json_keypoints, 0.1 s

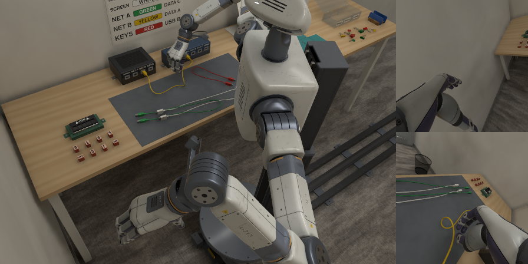R 325 -489 82, 0 -1 -100, 58 81 0, 4, tips 15 38 122, 23 57 124, 6 57 124, -10 40 65, -21 39 59. L 397 483 429, 0 0 -100, -100 0 0, 96, tips 15 12 123, 21 -106 124, 4 -106 125, -13 -107 122, -28 -104 102. Base. Camera 344 806 1097, -7 -66 -75, -100 5 4
{"right": {"points": [324.3, -488.4, 201.7, 317.6, -498.9, 81.7, 331.5, -479.3, 81.6], "thumb": [15.5, 38.0, 122.5], "index": [23.3, 57.3, 124.4], "middle": [6.3, 56.8, 124.5], "ring": [-9.9, 40.3, 64.8], "little": [-21.0, 39.1, 58.7]}, "left": {"points": [396.8, 483.0, 548.8, 338.7, 483.1, 428.8, 454.7, 483.0, 428.8], "thumb": [15.0, 12.0, 123.1], "index": [21.1, -105.7, 124.2], "middle": [4.0, -106.2, 125.3], "ring": [-12.6, -106.9, 121.5], "little": [-28.1, -104.4, 102.2]}, "base": [0.0, 0.0, 0.000]}

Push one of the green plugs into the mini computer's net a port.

{"right": {"points": [351.8, -440.7, 201.7, 345.0, -453.9, 81.6, 359.2, -426.6, 81.7], "thumb": [14.5, 33.7, 124.1], "index": [23.0, 59.3, 124.7], "middle": [6.3, 59.9, 124.7], "ring": [-10.0, 40.3, 66.0], "little": [-21.2, 39.2, 59.8]}, "left": {"points": [396.5, 482.8, 549.0, 338.5, 482.9, 429.0, 454.5, 482.8, 428.9]}, "base": [-0.2, -0.1, 0.000]}
